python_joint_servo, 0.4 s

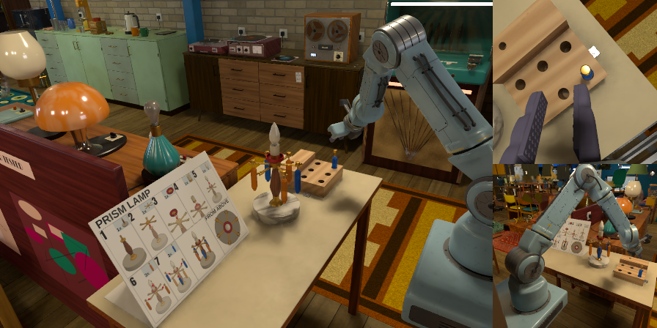R joints 14 41 -30 111 108 26 63, 555 -341 196, 56 -31 -77, -48 -88 0, 27. Torso joints 525. Camera 114 850 760, 52 -71 -47, -82 -56 -6
arm.servo_j([0.244, 0.711, -0.532, 1.937, 1.884, 0.458, 1.092])
arm.gripper.move(0.027)
torso.move(0.525)

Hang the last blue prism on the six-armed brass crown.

arm.servo_j([0.229, 0.811, -0.581, 1.890, 2.027, 0.457, 1.088])
